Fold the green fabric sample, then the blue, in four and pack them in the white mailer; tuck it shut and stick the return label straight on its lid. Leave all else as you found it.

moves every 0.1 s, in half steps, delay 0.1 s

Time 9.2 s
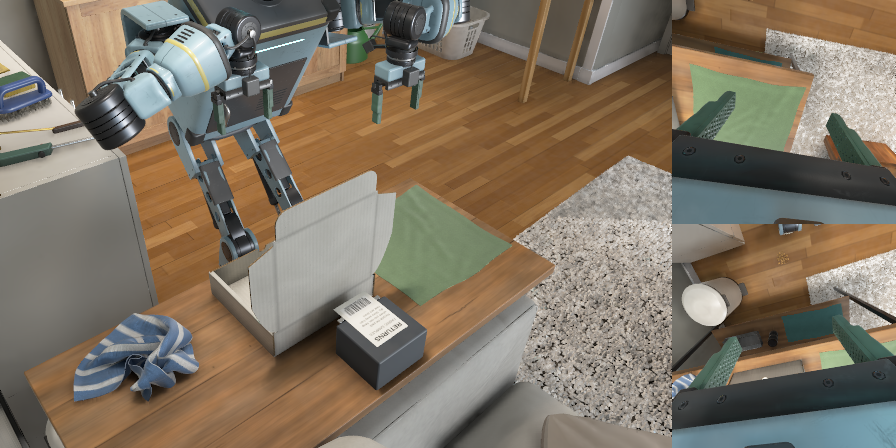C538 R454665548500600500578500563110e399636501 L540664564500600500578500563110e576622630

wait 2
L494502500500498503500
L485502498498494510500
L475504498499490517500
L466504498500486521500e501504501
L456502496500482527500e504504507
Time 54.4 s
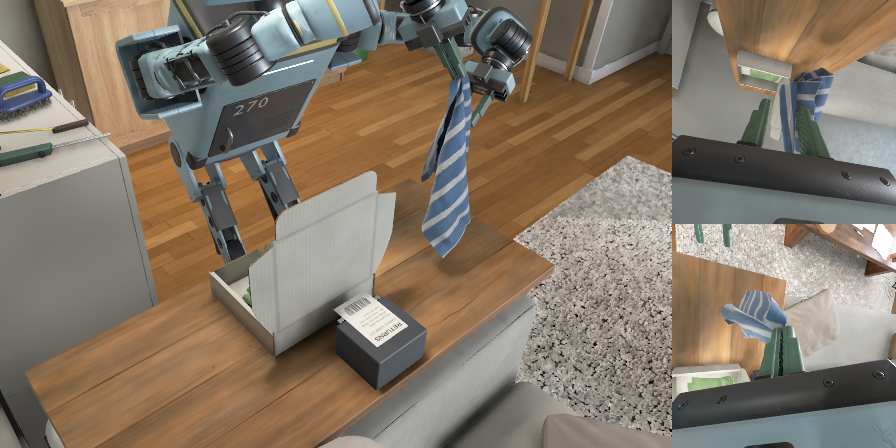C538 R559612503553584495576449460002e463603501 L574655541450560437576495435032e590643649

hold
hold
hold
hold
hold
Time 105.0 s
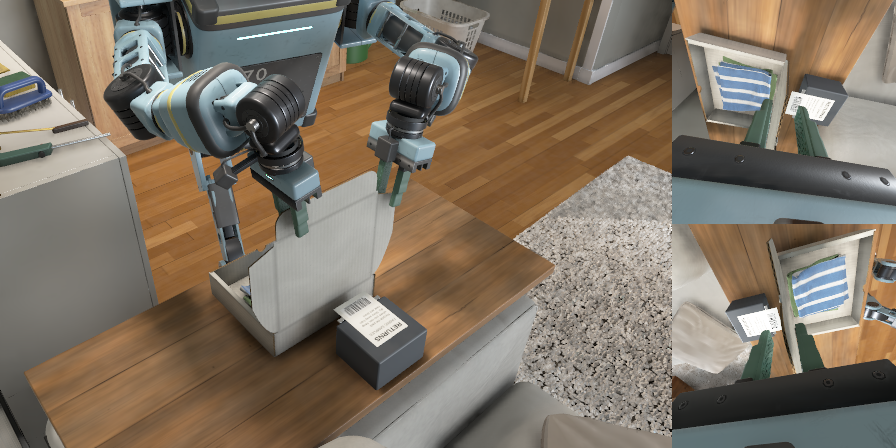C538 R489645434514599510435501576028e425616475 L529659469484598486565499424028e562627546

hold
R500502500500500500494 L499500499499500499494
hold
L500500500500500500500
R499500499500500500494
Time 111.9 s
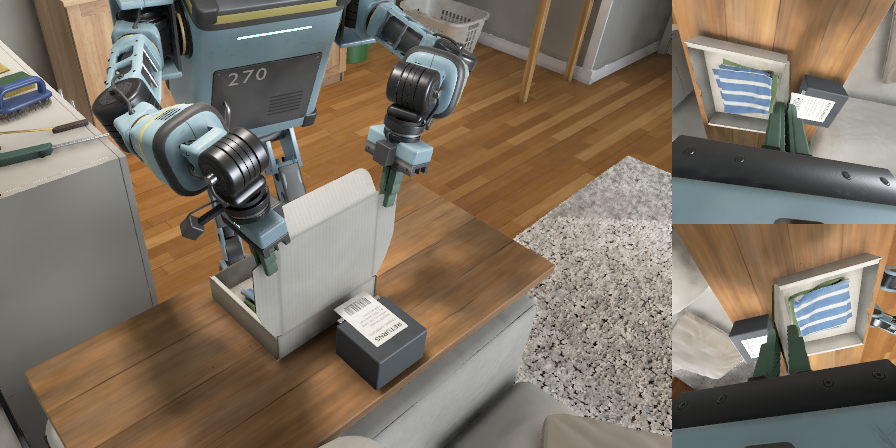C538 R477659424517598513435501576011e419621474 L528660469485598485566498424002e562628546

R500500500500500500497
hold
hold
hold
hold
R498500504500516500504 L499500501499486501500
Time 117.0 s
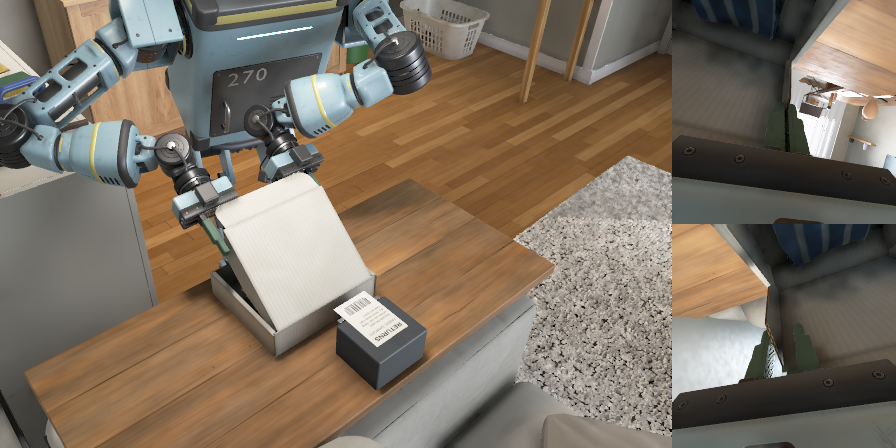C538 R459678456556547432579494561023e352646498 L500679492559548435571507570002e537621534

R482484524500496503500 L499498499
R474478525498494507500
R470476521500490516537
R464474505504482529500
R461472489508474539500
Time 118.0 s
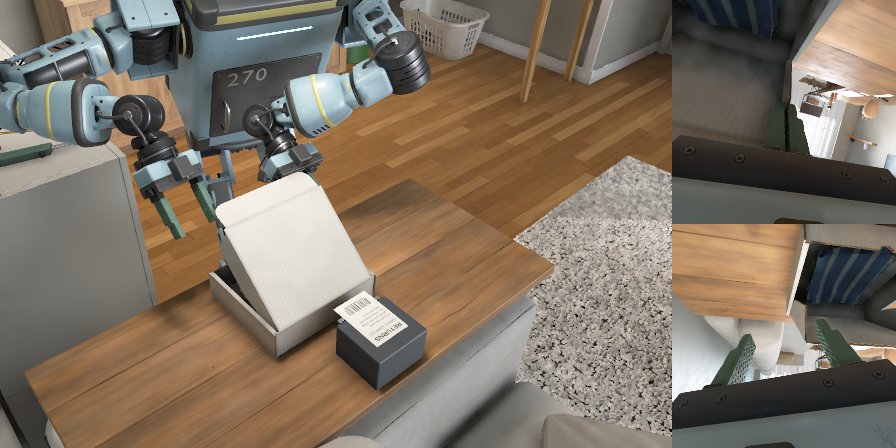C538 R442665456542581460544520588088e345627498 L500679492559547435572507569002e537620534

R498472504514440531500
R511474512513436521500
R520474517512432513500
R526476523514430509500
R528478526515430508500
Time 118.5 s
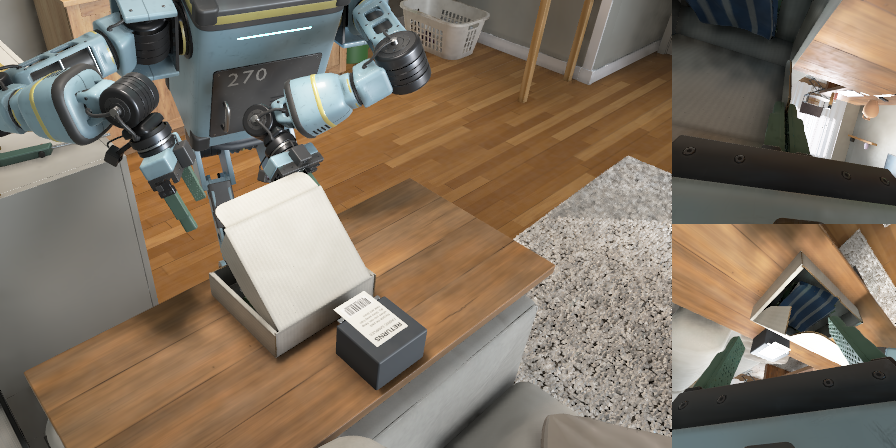C538 R444657459540591492488514598102e352627491 L500679492559547435572507569002e537620534

R532482527517434507500e562502461
R539488529518440503500e566502463
R547496535518446500500
R554508540520454498500
R560514543520460496500
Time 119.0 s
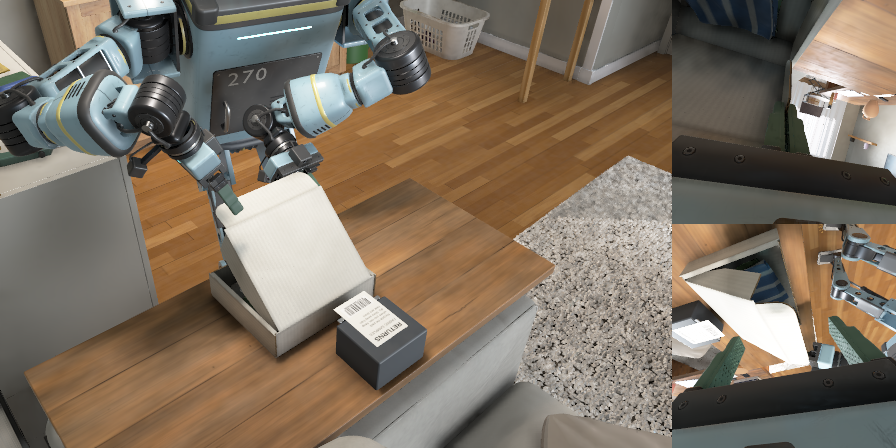C538 R455654468531590529435498576102e369628481 L500679492559547435572507569002e537620534

R565520546522464494500
R568520547522466494500
R569522548522466494500
R567522545522468494500
R558522542519474494500e572520497
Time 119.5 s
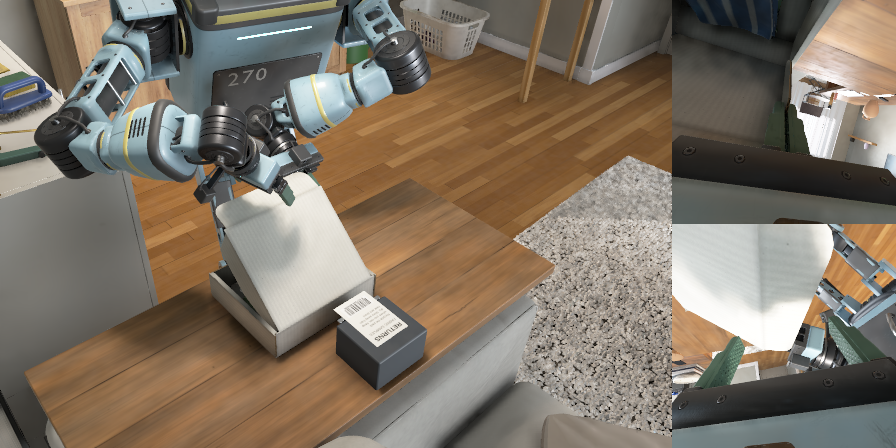C538 R475660481520579558412489545102e396637475 L500679492559547435572507569002e537620534

R547524538514480495500e557516501
R534524532509486498500
R524528527504492499500
R517530522
R510526518
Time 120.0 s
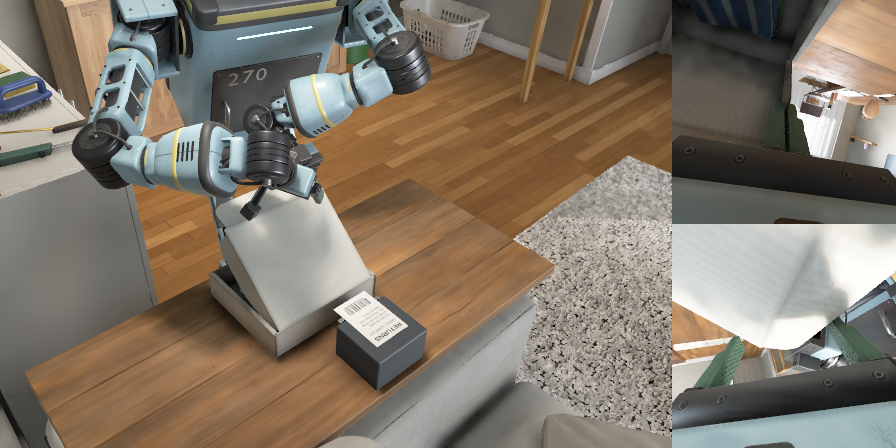C538 R484667489514574566407488533102e405641476 L500679492559547435572507569002e537620534

R504512510500500500500
hold
hold
L499500499499502501518
hold
L500500500499500499500
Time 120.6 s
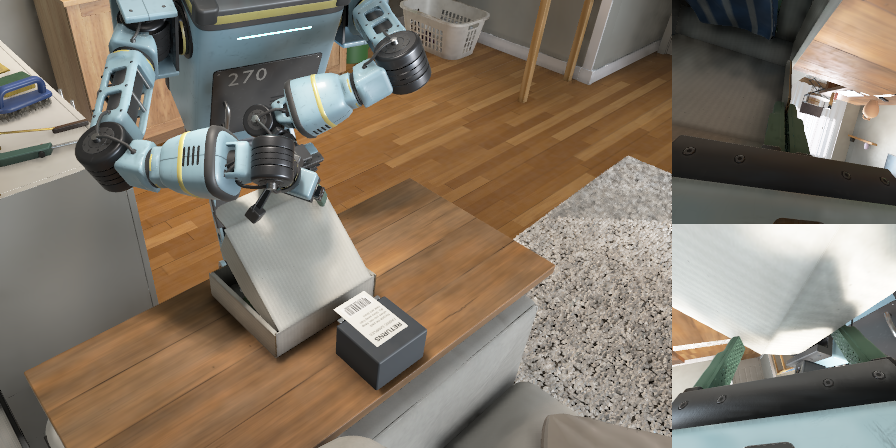C538 R485669490514574566407488534102e406643477 L500679492559548434572507569006e537620534

L498498504
L488490513500502497500
L482484524501504499494
L489482533504508504500e506472500
L505486539509512510495e528452507
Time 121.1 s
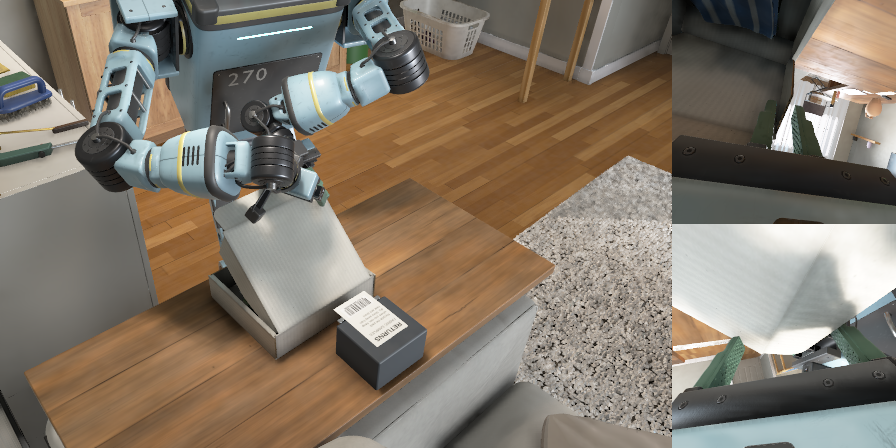C538 R485669490514574566407488534102e406643477 L498676495557547433574506567014e536618534

L532492542516518521500e578456527
L553498541521522532497e624464553
L565504531523524538500e648472580
L566506511523522541497e650486602
L565508485520518544500e638506616
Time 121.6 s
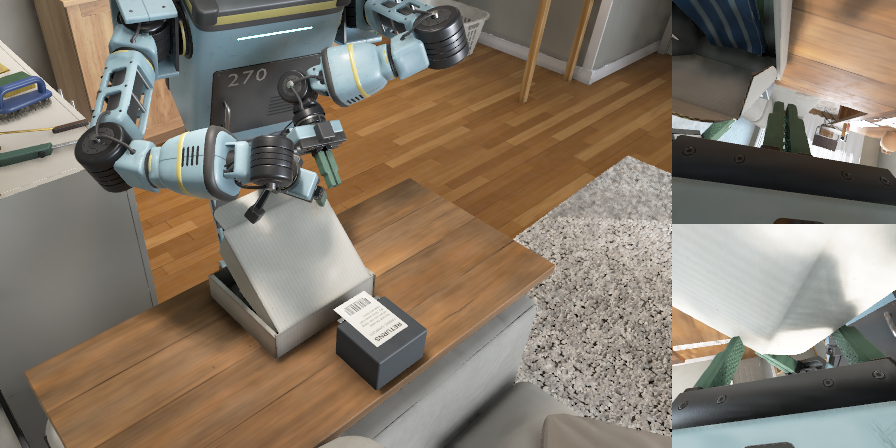C538 R485669490514574566407488534102e406643477 L507675505533567434582515555003e560609544

R500502500 L563512463521516545500
L564514443521514545500
L562514429520512547500
L556518424519510545500e521510532
L546520422516508542500e504528504
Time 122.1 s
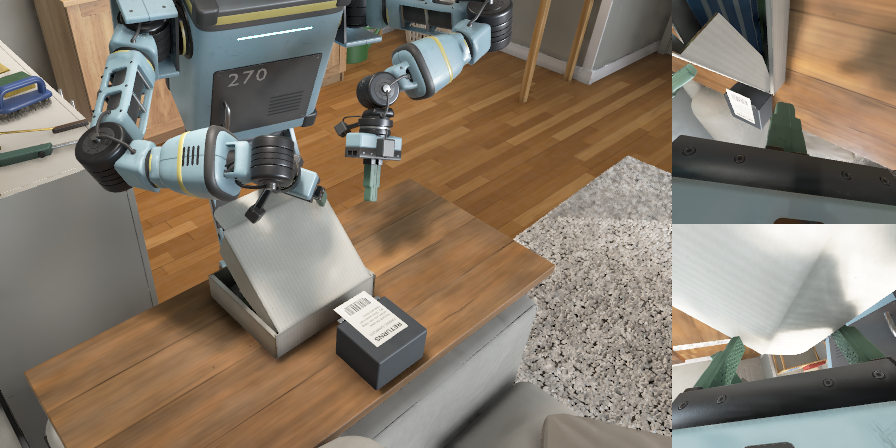C538 R485669490514574566407488534102e406643477 L525678494491584447578539549000e586612570

L529528421513506536500
L512542426514506533500
L497548425510504529500
L486556427507502523500
L473558433506502519500
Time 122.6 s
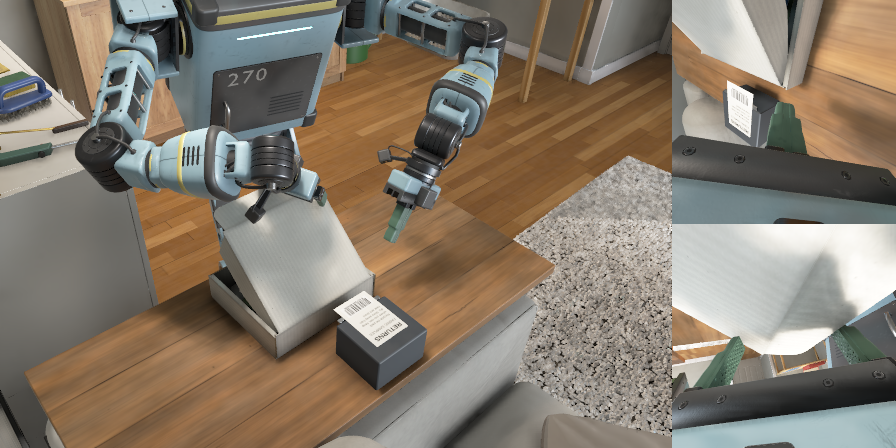C538 R485669490514574566407488534102e406643477 L532688470458581460563558552000e579629561

L467556441505502514500
L462552454504500507500
L461548465503500503500
L459542472
L458532476
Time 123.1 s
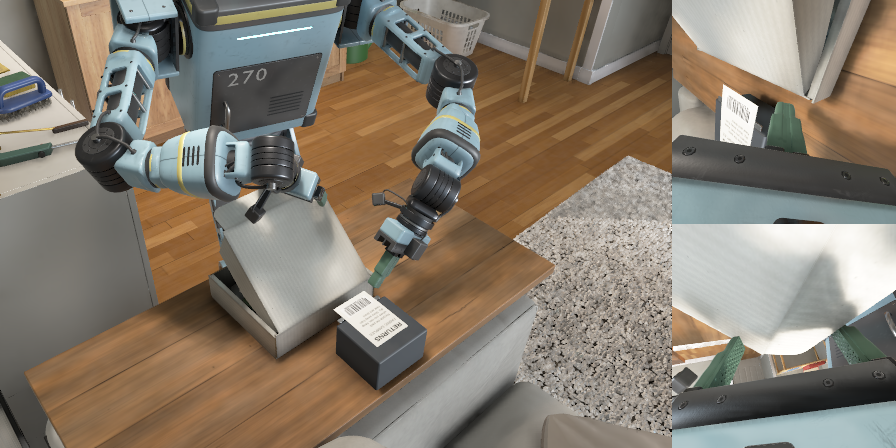C538 R485669490514574566407488534102e406643477 L523703457450578463558562554000e562641549

L460518479
L466508480e466500480
L469502480e469496480
L471500483e471498483
L481502490e482500492
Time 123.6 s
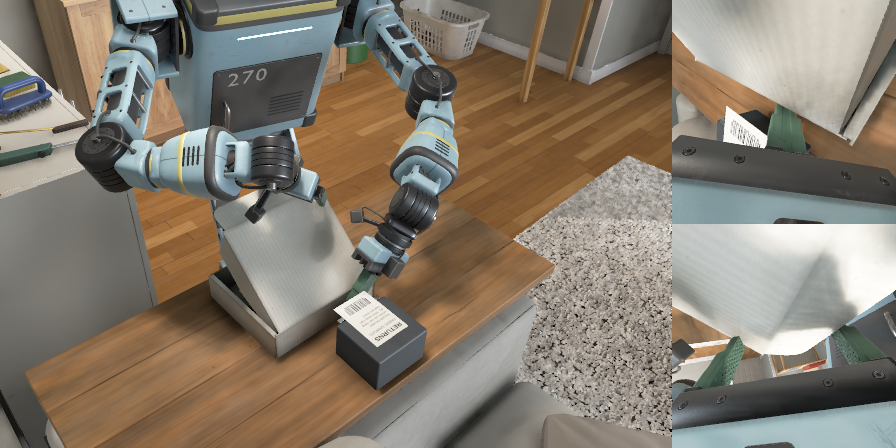C538 R485669490514574566407488534102e406643477 L514706451450579463558562553000e554642544

L489500499e496498498
hold
hold
hold
R500512494497500497500
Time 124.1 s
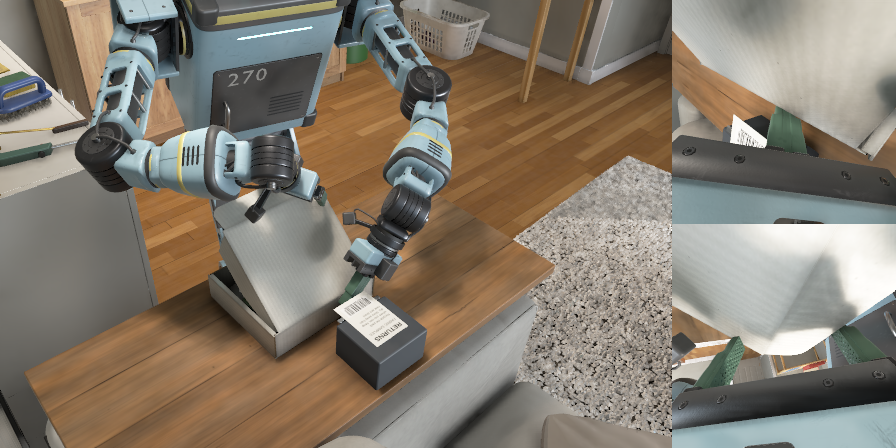C538 R485669490514574566407488534102e406643477 L511706450451579463558562554000e552642543

R501520492495500494500
R499530490488500489500
R501540492482500486500
R502546493478500485500
R503552495476500482500
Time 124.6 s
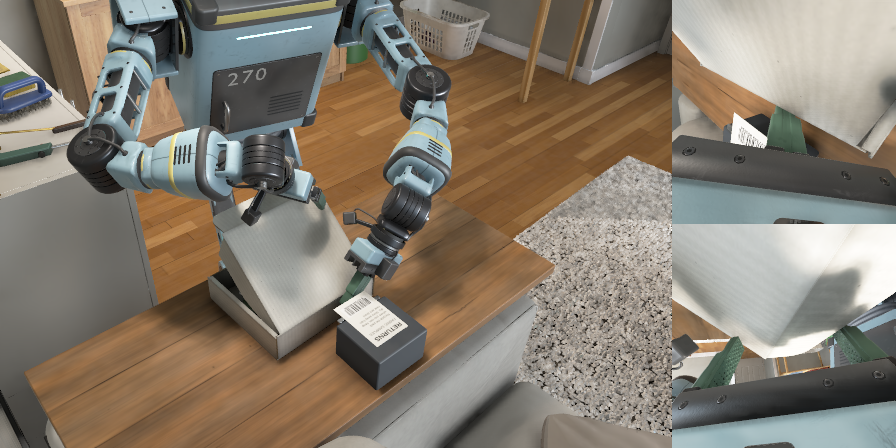C538 R485672490522577560406500535104e401645477 L512706450451579462558562554000e552642543

R505554493473500481500e465514509
R508554491473500481500e468514509
R509554489473498484500
R511552488471498486500
R515546484469500490500
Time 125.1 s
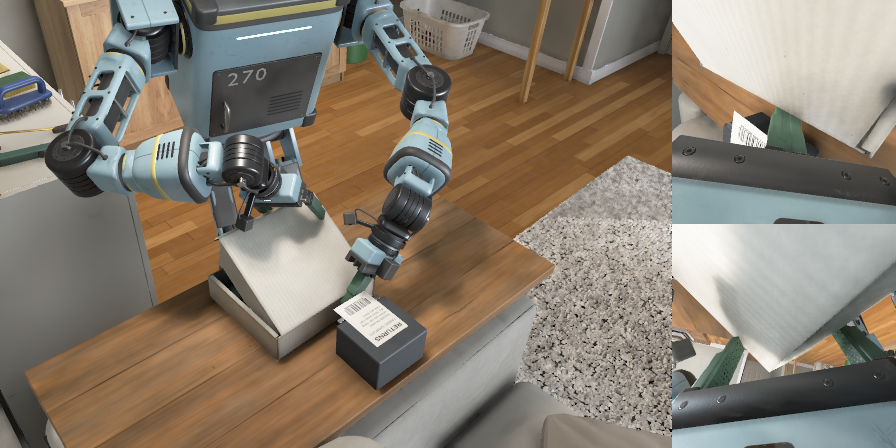C538 R485683489540583539410528532104e389650481 L512706450452579461558562554000e552642543

R517542483469500498503
R516532488468500509500
R513522497469502519500
R508518501470506524500
R504520502471506528500 L493502504
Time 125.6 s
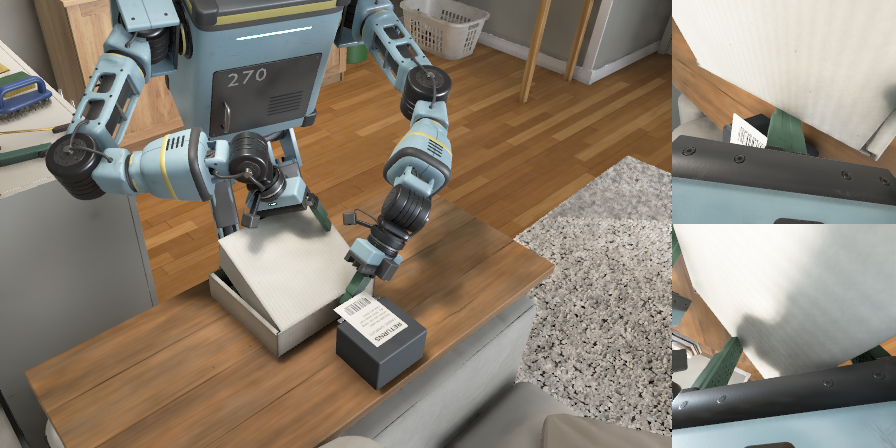C538 R489691486541590514410538524107e390651481 L512706450451579462558562554000e552642543

R503518497470508529500
R503518495470508529500
R503516495470508529500
R503516495470508529500
R497516497474510531500
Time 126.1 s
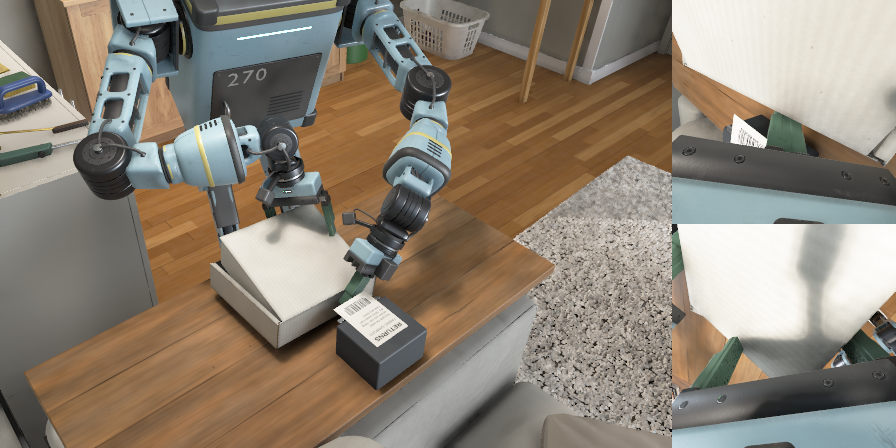C538 R490694487519597484405523522107e407649479 L511706450451579462558562554000e552642543

R493516501481510533504
R494516505490518525500
R495514510498526515500e538500507
R494514511501528510500e531492502
R494516514502526511500e530486500
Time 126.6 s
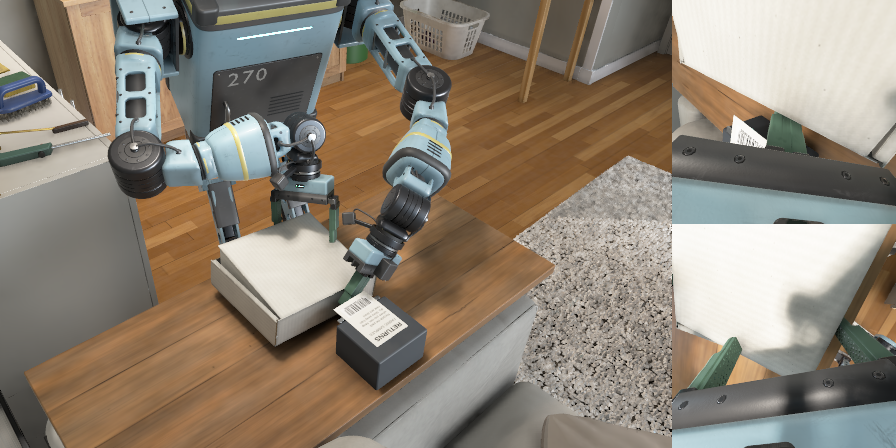C538 R489697489500596473406510534110e417649480 L511706450451579463558562554000e552642543

R496520511505518514500e531488502
R499520508505510514500e527492503
R498516504504506510500e517498504
hold
hold
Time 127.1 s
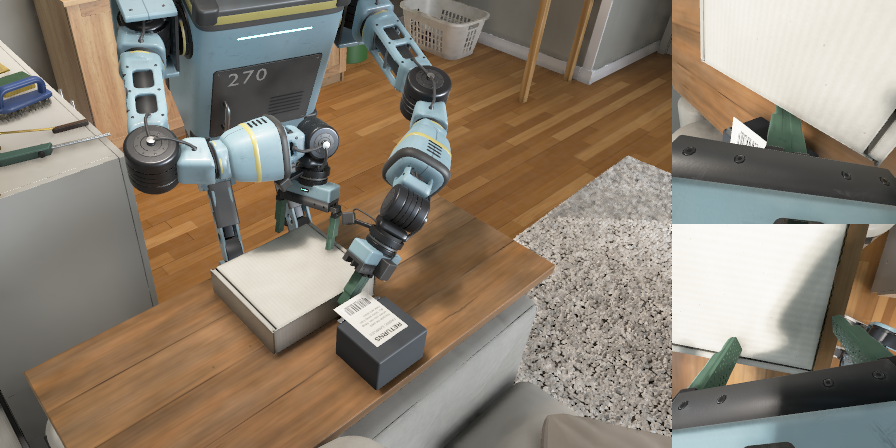C538 R488700491488596476412501548110e423646480 L511706450451579463558562554000e552642543

hold
R500476497500500500460e504468489 L515482508
R503450492499500496460e500448482 L527464516
R511444477493504483460 L536454519
R516462461488508468460 L530456522
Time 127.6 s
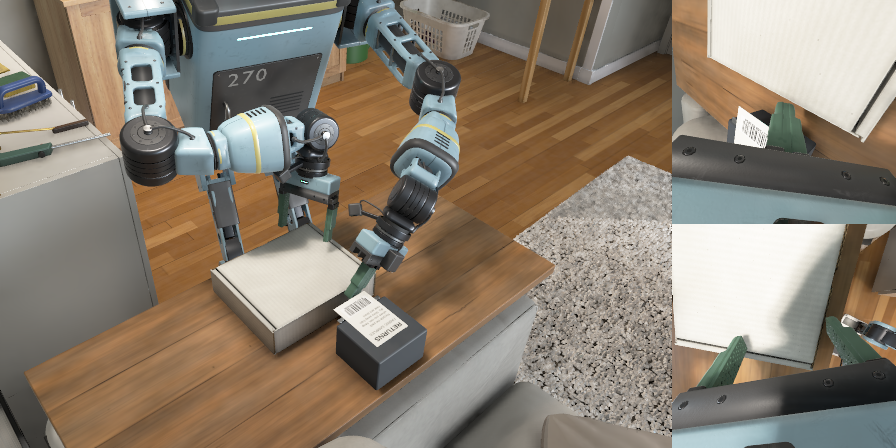C538 R490692489494596473413508549082e421639477 L516700453451579463558562554000e559638546

R522474446483510456460 L528456523499502499500
R526478439479510452460 L525462526499504496500
R528480438478510448471e439522501 L522466534498508491500
R526480436478510448500 L514470543497512487500
R525480438478510448500 L510474550495516483500
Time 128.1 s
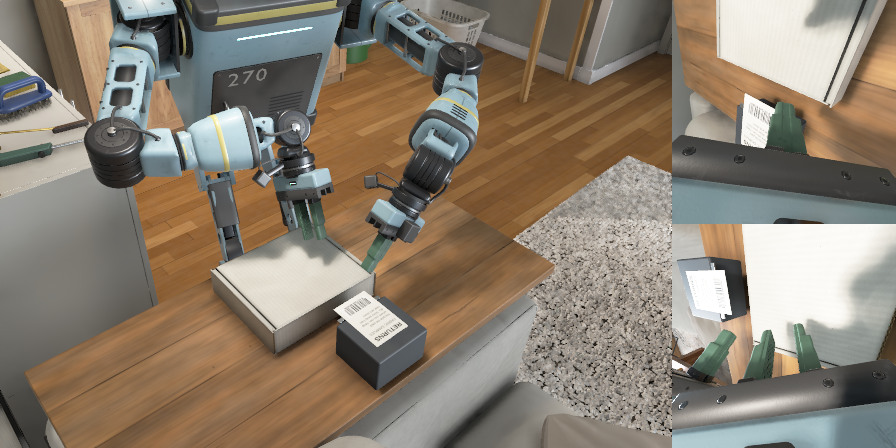C538 R496686472531583454432554550024e406642476 L522689462454581463565559549000e571630553

R525480441479510452500 L505476554496518480500e534456526
R525490443483510459500 L504476555496520480500e530454524
R524502449486508467500 L507476556496520480500
R525516456490504477500 L507478556494520478500
R526522461492502485500 L504476555494520478500
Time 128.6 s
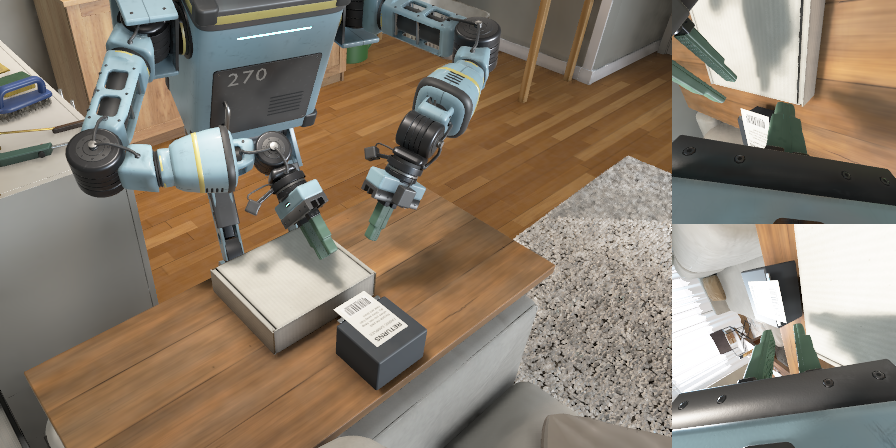C538 R502684458552561440458579545024e399648478 L523683476463586466581548534000e578621559

R528530465 L504476555496520480500
R527536470 L505478551496518480500
R517524483 L504488531497512487500
L501496510
hold
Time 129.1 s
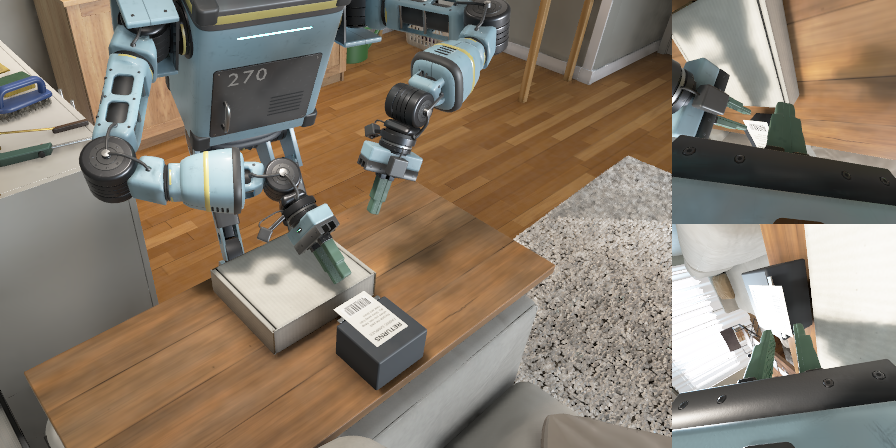C538 R508690451554557438462582543024e402652480 L524678487472590466592535519000e584613566

hold
R506508489499502499500
R514516480
R517520477
R516518475499500499500
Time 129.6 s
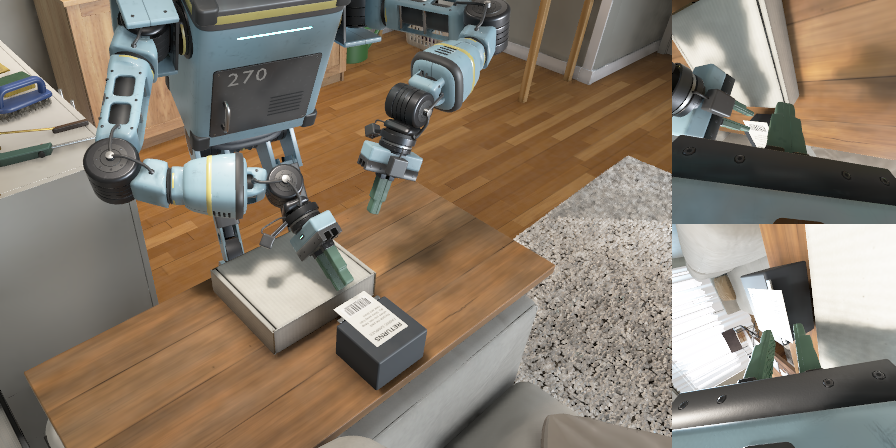C538 R510693448554557437463582543024e404653481 L524678487472590467591536519000e584613566

R514516477
R514512480
R515506481
R515502484
R508500491
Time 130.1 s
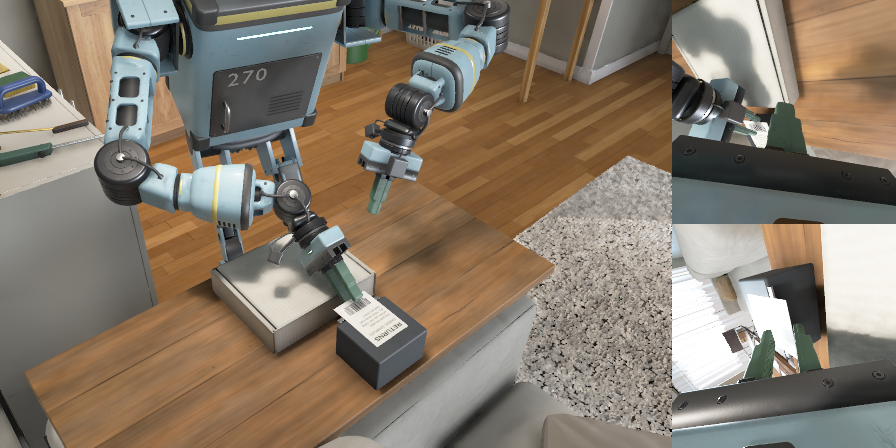C538 R514696442554556437464583542024e408654481 L524678487472590467591536519000e584613566

hold
hold
hold
R502498496499500499476
hold
R503494495
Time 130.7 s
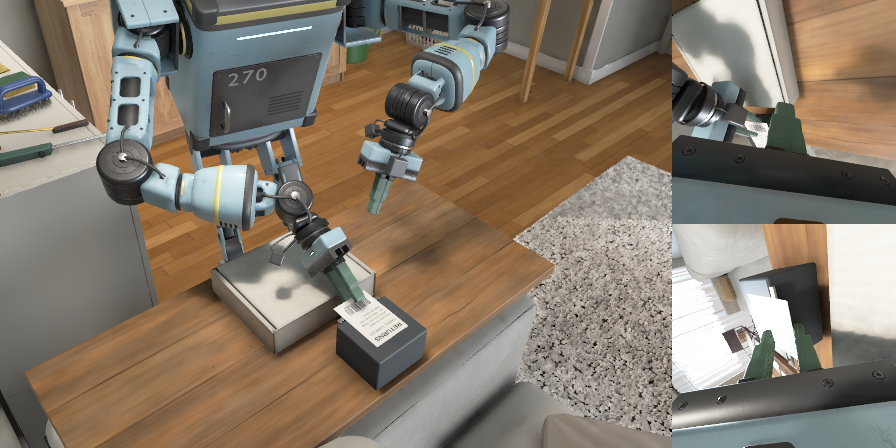C538 R514696441554556437464583542010e409654481 L524678487472590467591536519000e584613566

R503498500
R500506503
R501502501
R501492499
R504478496499500501500e503482492
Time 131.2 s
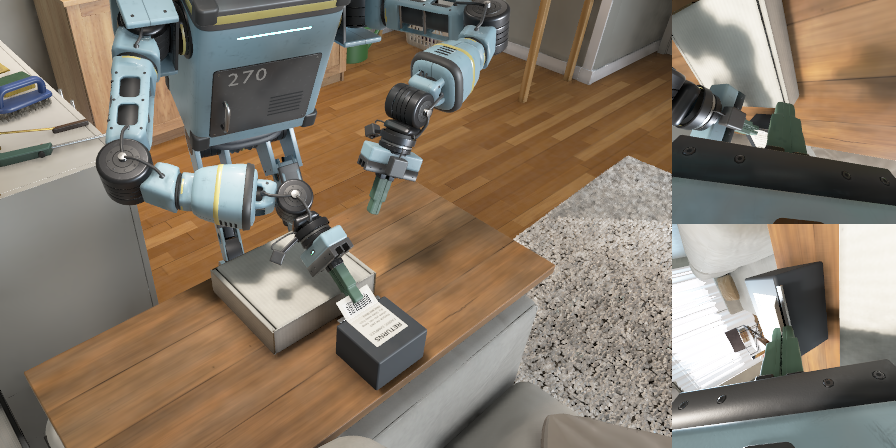C538 R515694440554555437465584542000e409654481 L524678487472590467591536519000e584613566

R504460496493500495500e499482493
R503452497488500489500e489492496
R491450505485500486500
R479458519485500486500
R463474533488502489500
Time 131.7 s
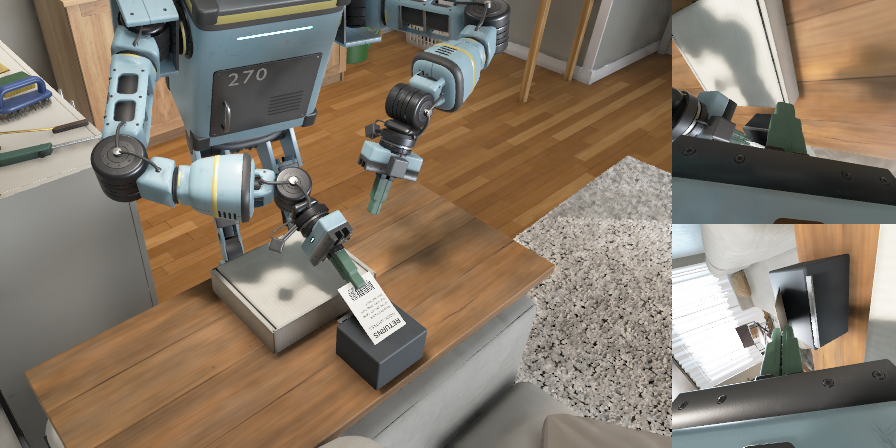C538 R515684441557547433470588535000e407651480 L524678487472590467591536519000e584613566

R449490545492502494500
R442500552496500496500
R436506554496500496500
R434508556e441510515
R436508557497500497500e445506514
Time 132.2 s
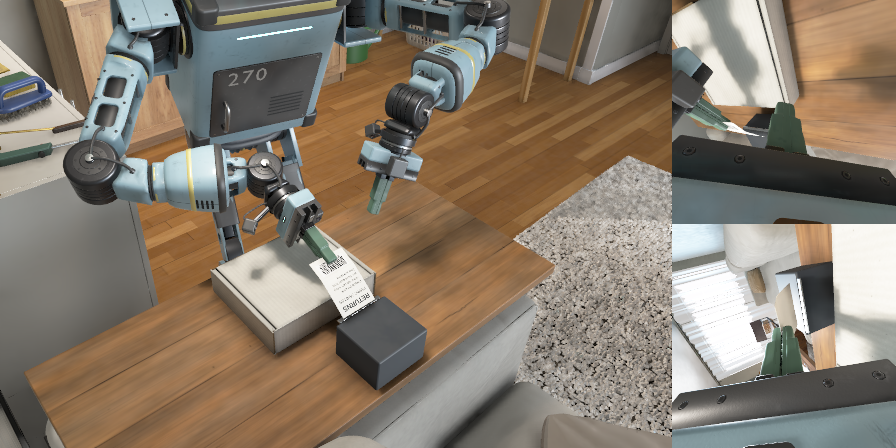C538 R499682455560538429476593529000e389656484 L524678487472590467591536519000e584613566

R436508557e446506518
R440508553499502499500e451510520
R464502532
hold
hold
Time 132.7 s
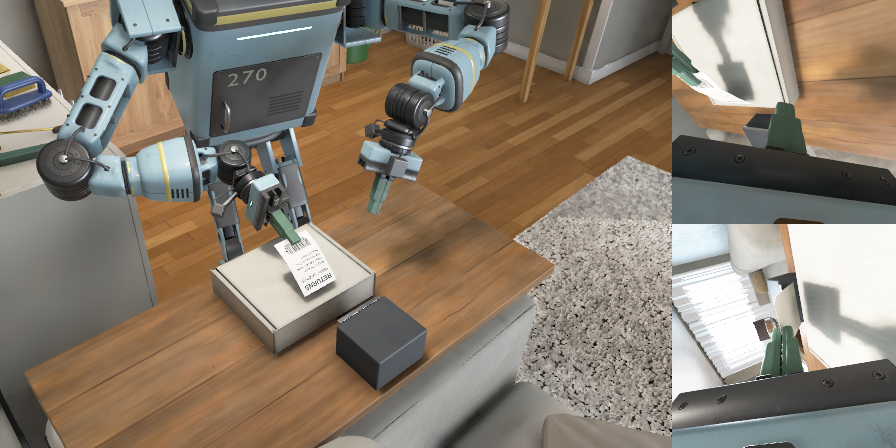C538 R485683467560536428477593527000e379658487 L524678487472590467591536519000e584613566

hold
hold
R500500500
R497506503 L485506484
R493518507 L462514454501500499500e461504449
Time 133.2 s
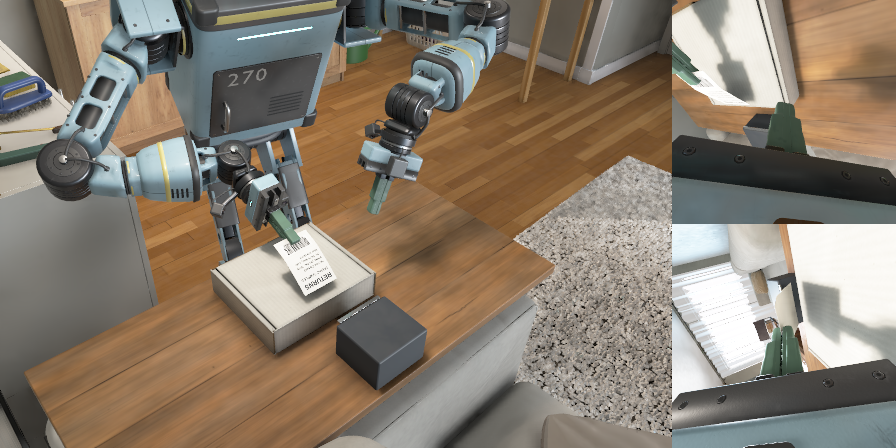C538 R485683467560536428477593527000e379658487 L524678487472590467591536519000e584613566

R490526509500498500500 L443520433503502500500e440510430
R490526509 L439520428e435516432
R492524509 L444522434e436522439
R494522508 L450524443499500499500e438522448
R495524507 L455528452e444524458
